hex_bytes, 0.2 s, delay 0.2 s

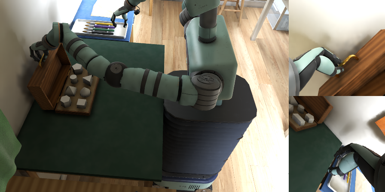R -97 767 1156, 0 100 0, -100 0 6, 36, tips 13 15 105, 18 63 105, 3 64 105. L -417 720 804, -18 98 1, 98 18 -6, 0, tips 14 -28 104, 22 -40 105, 4 -42 104. Base. Camera 1728, 4 76 65, 100 -5 0

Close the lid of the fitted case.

8008008008008008008E38008008008008008008008008007F289F7B986D807812FFF800800800800800800800800800800800800
